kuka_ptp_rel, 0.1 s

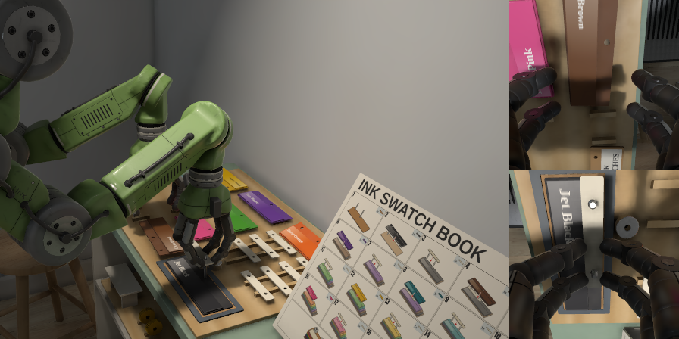R joints -16 -30 57 87 117 151 133, 386 -113 800, 0 0 -100, 100 1 0, 10, tips 18 -13 145, 18 13 145, -18 13 145, -18 -14 145. L joints -15 -29 49 99 110 164 118, 365 103 812, -1 -6 -100, -100 8 0, 68, tips 18 42 147, 18 -42 146, -18 -42 146, -18 42 147. Torso joints 654. Base. Camera -11 -978 1368, 46 80 -38, 88 -48 5

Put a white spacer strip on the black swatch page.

R: PTP_REL {A1 -0.08, A2 0.77, A3 -1.79, A4 0.48, A5 1.04, A6 -1.27, A7 1.12}
R: GRIP(0.0)
L: GRIP(69.2)
